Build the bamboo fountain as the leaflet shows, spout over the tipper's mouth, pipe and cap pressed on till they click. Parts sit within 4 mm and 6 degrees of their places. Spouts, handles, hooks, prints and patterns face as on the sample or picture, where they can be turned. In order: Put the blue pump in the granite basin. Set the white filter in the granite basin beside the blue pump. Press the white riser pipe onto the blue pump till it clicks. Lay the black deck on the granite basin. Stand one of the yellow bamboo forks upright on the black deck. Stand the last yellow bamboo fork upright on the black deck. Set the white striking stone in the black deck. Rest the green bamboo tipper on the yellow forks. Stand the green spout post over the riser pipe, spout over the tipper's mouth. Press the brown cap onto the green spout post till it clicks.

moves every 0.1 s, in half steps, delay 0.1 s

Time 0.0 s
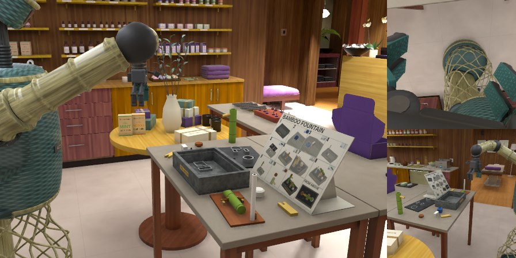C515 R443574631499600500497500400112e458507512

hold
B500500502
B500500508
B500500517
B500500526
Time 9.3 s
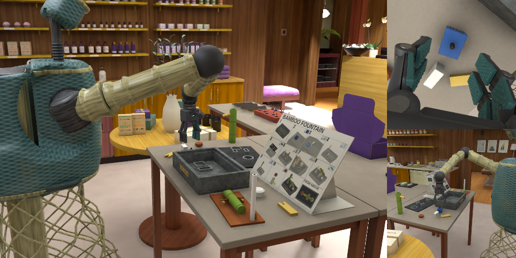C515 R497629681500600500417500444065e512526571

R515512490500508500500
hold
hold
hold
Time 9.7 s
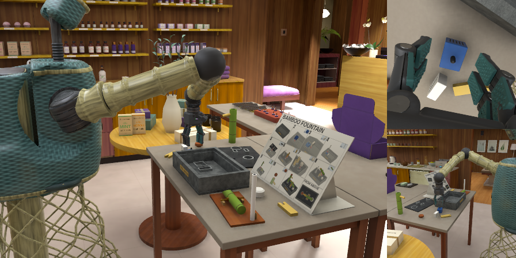C515 R499630680500600500415500447066e512526569

hold
R493516504
R486534509499498498500
R488550507499496498500
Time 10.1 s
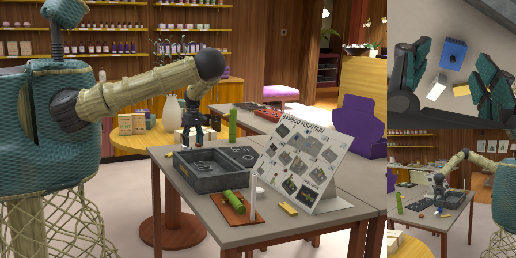C515 R498634681500600499416500446065e513528571

R494554502
R497548500
R500532500
R500516500
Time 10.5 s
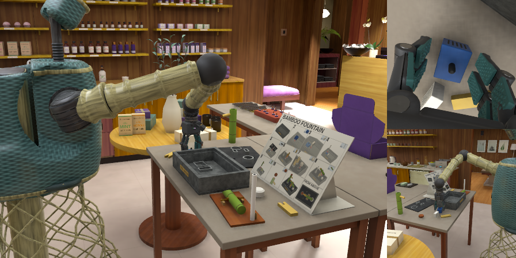C515 R497643681500600499416500445066e514532575

hold
hold
hold
R498500501500500500469
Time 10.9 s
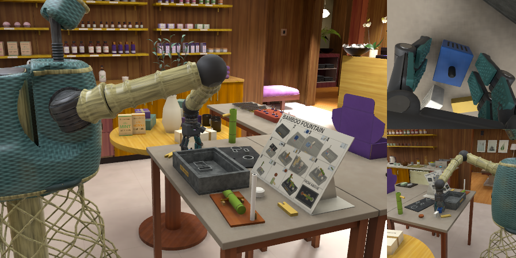C515 R497644681500600499416500445066e515533575

hold
hold
hold
hold
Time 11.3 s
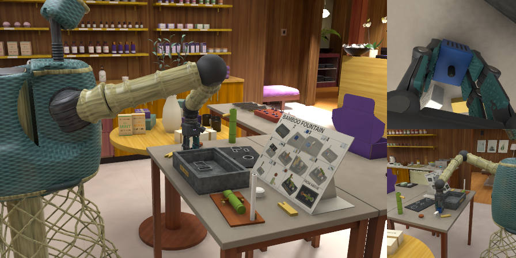C515 R497644681500600499416500445039e514533575

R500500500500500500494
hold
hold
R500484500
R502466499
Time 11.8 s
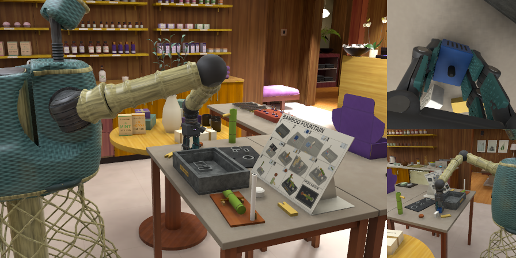C515 R497644681500600499416500445039e514532574

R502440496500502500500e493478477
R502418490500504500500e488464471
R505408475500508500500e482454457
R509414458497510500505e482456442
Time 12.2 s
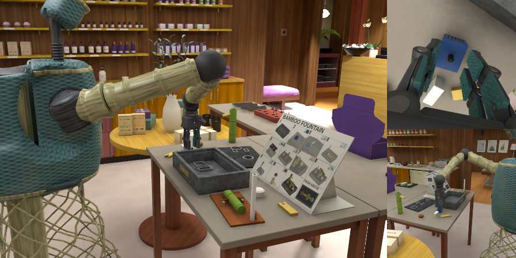C515 R498630679501600500415500447040e512524567

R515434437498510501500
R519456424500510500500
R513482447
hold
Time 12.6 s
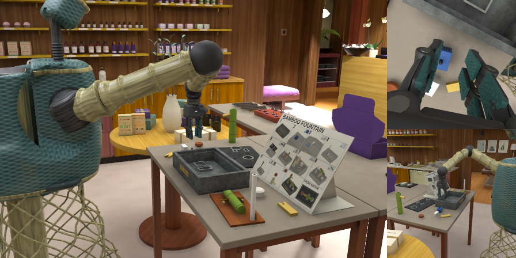C515 R501617666501600500411501454035e509520552

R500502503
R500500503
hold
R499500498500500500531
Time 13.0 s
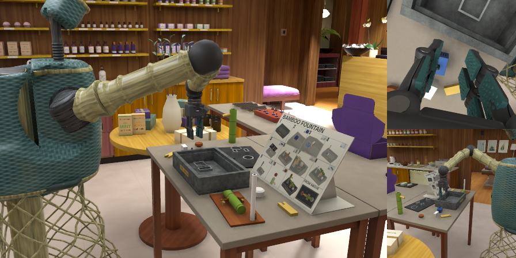C515 R501617665501600499411500454035e508520552

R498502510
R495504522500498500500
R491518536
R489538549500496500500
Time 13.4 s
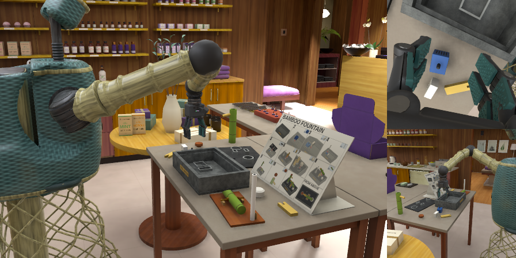C515 R500619669501600499412500453066e509520556

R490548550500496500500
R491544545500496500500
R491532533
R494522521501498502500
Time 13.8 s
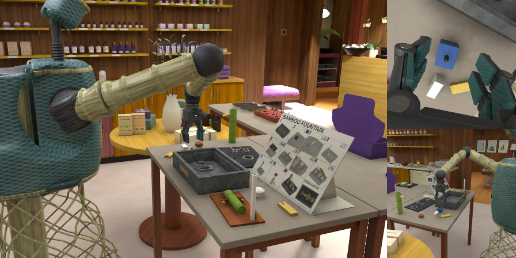C515 R498627678500600499413500451066e512524568

R496512511
hold
hold
hold
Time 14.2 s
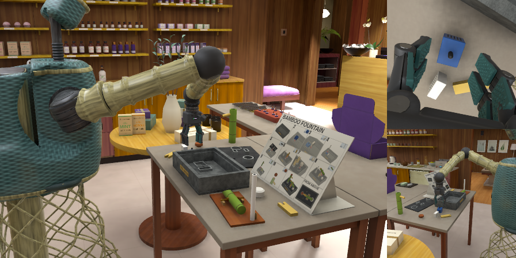C515 R498630680500600499413499450066e512526570

hold
R500518503
R500538503
R498552501
R500554500
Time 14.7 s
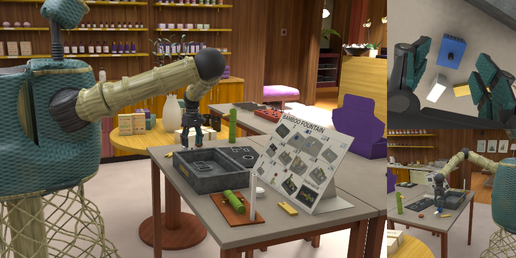C515 R498635680500600499413499450066e513529572

R500546500
R500532500
R498516501
hold
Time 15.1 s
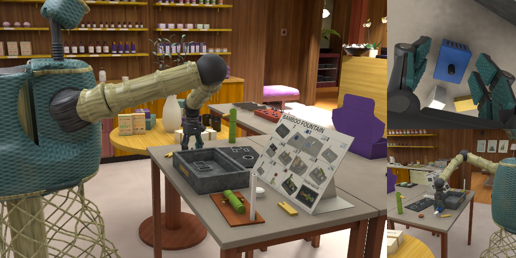C515 R498644680500600499413499450066e515533574

hold
hold
R500500500500500500469
hold
hold
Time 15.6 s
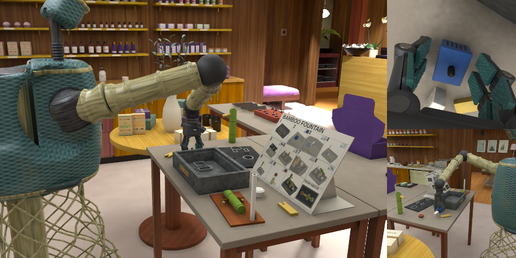C515 R498644680500600499413499450060e515533574

hold
hold
hold
R500500500500500500494
hold
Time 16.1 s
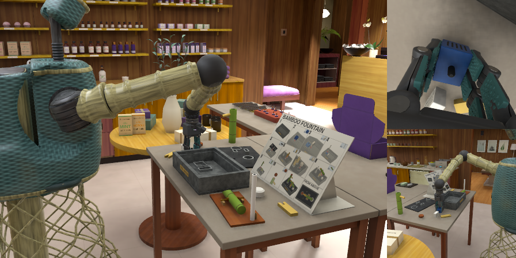C515 R498644680500600499413499450039e515533574

hold
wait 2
R500486500
R499468498
R499440496
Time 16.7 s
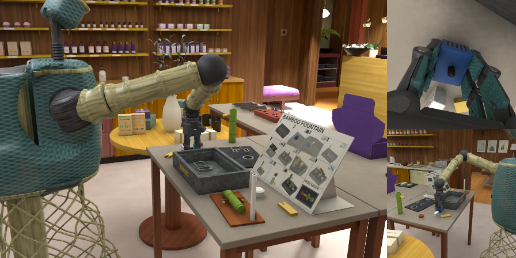C515 R498641680500600499413499450039e514531573

R501418492499504498500
R505406478499506498500e484458456
R509410458500508500500e483462436
R515430435500508500500e483470418
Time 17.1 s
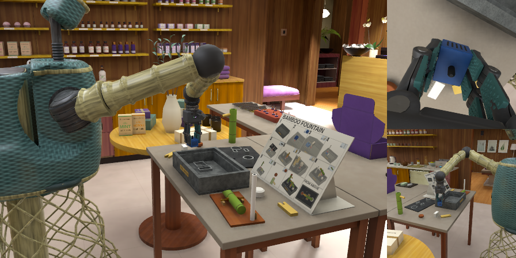C515 R499621674501600500411500454039e511522563

R521454417498508501500
R523482407498508501500
R524506404498508501500
R522530408499508498500
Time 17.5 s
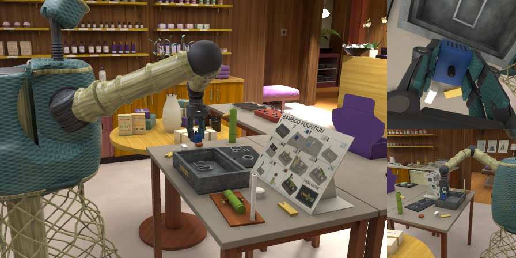C515 R504618656500600499409500459039e507521542

R520548418499508498500
R515556443497508500500
R509556467498506501500
R504548486499504498500
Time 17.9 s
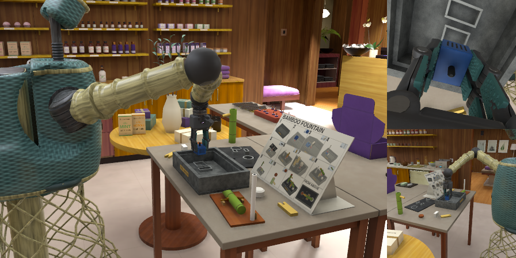C515 R507631643500600499407500464039e506527532

R500534494
R497522497500502500500
R497514500
R501508502
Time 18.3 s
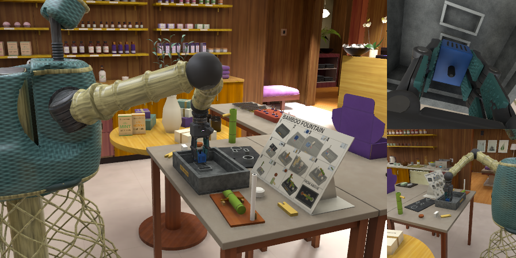C515 R507635642500600498406500465039e507529532

R501502502
hold
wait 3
R498496501
hold
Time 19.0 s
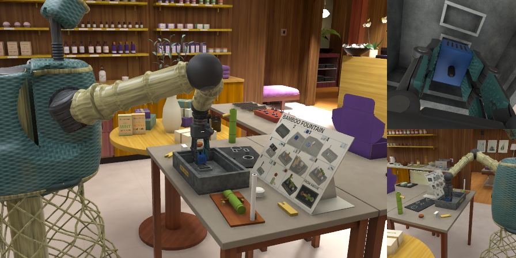C515 R507636642500600498406500465039e507529532

R498498501
hold
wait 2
R500502500e502508499
R501506502
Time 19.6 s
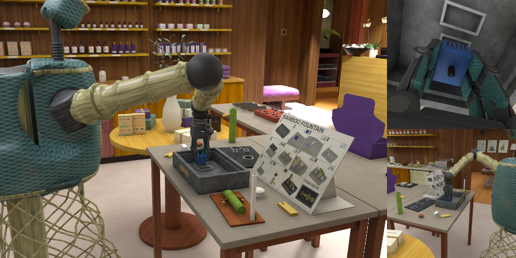C515 R507636642500600498406500465039e507530532

R501508502
R498508501
R497508500
R498508501
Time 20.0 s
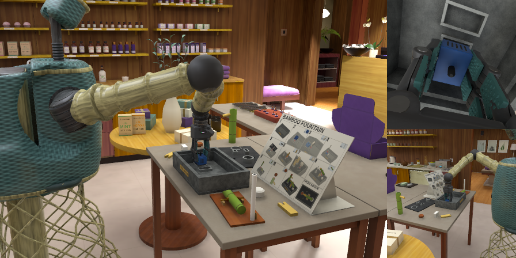C515 R507638642500600498406500465039e508531533

R500508500
R500508500
R500506500
R500506500
